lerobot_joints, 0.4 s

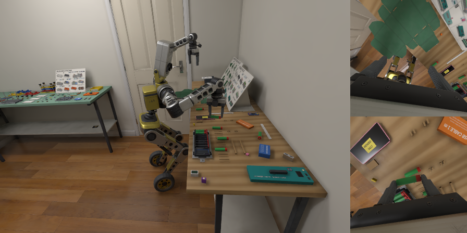R joints 53 101 -31 105 -77 110 -40, 290 -490 100, 0 0 -100, 77 -64 0, 64. L joints 157 14 -119 70 -28 108 -119, 357 80 328, 0 0 -100, 21 -98 0, 110. Torso joints 231. Base. Camera -164 -1367 612, 18 87 -46, 96 -25 -9
{"right_j1.pos": 53.5, "right_j2.pos": 101.1, "right_j3.pos": -31.3, "right_j4.pos": 105.0, "right_j5.pos": -77.1, "right_j6.pos": 110.2, "right_j7.pos": -40.3, "right_grip.pos": 58, "left_j1.pos": 157.1, "left_j2.pos": 13.5, "left_j3.pos": -119.2, "left_j4.pos": 69.6, "left_j5.pos": -28.0, "left_j6.pos": 108.2, "left_j7.pos": -119.3, "left_grip.pos": 100, "t1.pos": 230.8, "forward.pos": 0.0, "left.pos": 0.0, "turn_left.pos": 0.0}

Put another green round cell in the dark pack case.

{"right_j1.pos": 55.3, "right_j2.pos": 114.3, "right_j3.pos": -39.9, "right_j4.pos": 106.9, "right_j5.pos": -71.5, "right_j6.pos": 102.8, "right_j7.pos": -56.8, "right_grip.pos": 49, "left_j1.pos": 157.2, "left_j2.pos": 13.6, "left_j3.pos": -119.2, "left_j4.pos": 69.7, "left_j5.pos": -28.0, "left_j6.pos": 108.2, "left_j7.pos": -119.3, "left_grip.pos": 100, "t1.pos": 230.7, "forward.pos": 0.0, "left.pos": 0.0, "turn_left.pos": 0.0}
